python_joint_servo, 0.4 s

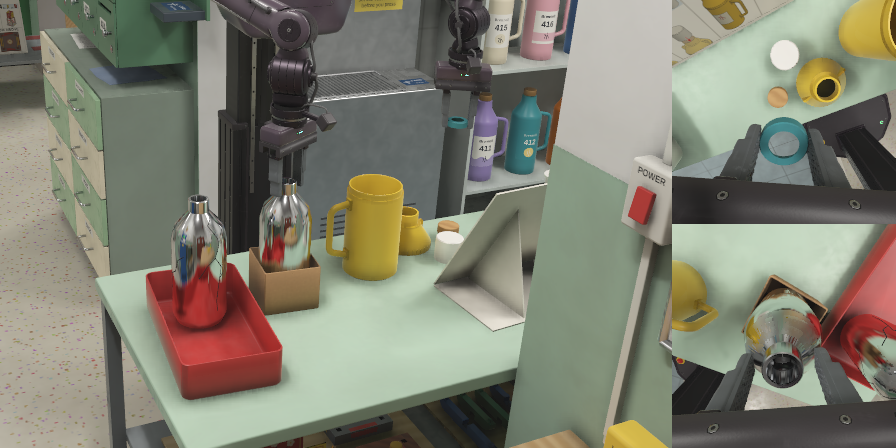R joints 103 32 -121 85 -67 13 113, 543 -197 242, 0 0 -100, 49 -87 0, 56. L joints 115 48 -123 111 -71 10 124, 450 225 287, 0 0 -100, -45 -89 0, 42. Torso joints 859. Base. Camera 1995 -845 924, -80 42 -43, 44 90 5
right.servo_j([1.799, 0.560, -2.105, 1.484, -1.174, 0.227, 1.978])
right.gripper.move(0.056)
left.servo_j([2.000, 0.836, -2.139, 1.945, -1.243, 0.174, 2.161])
left.gripper.move(0.042)
torso.move(0.859)
base.move(0.000, 0.000, 0.000)

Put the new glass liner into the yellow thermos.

right.gripper.move(0.021)
left.gripper.move(0.030)
